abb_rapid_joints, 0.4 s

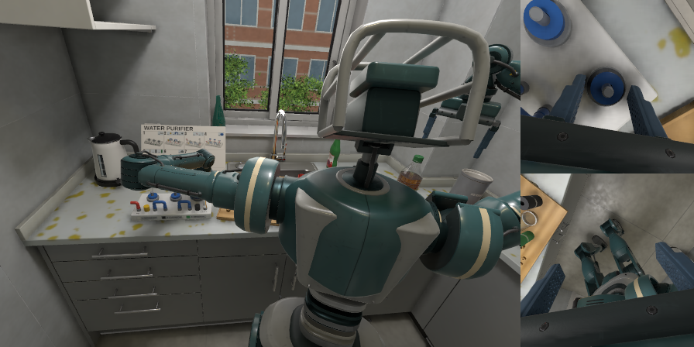R joints 161 53 -112 107 -39 113 -95, 281 -249 459, 0 0 -100, -48 -88 0, 110. L joints 81 93 -98 107 67 -68 77, 373 543 61, 18 26 -95, 83 -55 0, 51. Torso joints 391. Base. Camera -428 116 686, 85 17 -50, 24 -97 7
T_ROB_R: MoveAbsJ [161.3,53.3,-111.6,106.9,-39.1,113.3,-95.0], vmax, fine, tool0;
T_ROB_R: g_MoveTo 110.0;
T_ROB_L: MoveAbsJ [80.9,93.3,-97.6,106.9,66.7,-68.4,76.9], vmax, fine, tool0;
T_ROB_L: g_MoveTo 51.4;
Set_torso [391.3];
Set_base [0.0,0.0,0.0];

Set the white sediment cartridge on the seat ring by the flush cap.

T_ROB_L: MoveAbsJ [82.5,94.6,-94.6,109.1,68.2,-72.8,75.9], vmax, fine, tool0;
T_ROB_L: g_MoveTo 60.4;
